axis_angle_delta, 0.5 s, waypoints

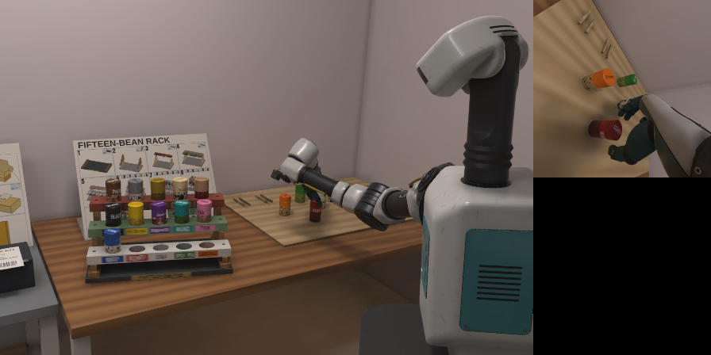R 333 -808 86, -44 -18 -88, 38 -93 0, 56, tips 15 11 124, 23 82 126, 6 83 125, -10 40 66, -21 39 59. Base. Camera 202 767 612, 18 -94 -28, -98 -20 4

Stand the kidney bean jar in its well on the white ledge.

position: 0.1 0.0 -1.9; rotation: 0.64 -0.77 -0.04 0.4; gripper: 3.7; thumb: 0.0 1.0 0.0; index: 0.0 -1.1 0.0; middle: 0.0 -1.0 0.0; ring: 0.0 0.0 0.0; little: 0.1 0.0 0.0
base: 0.0 0.0 0.0
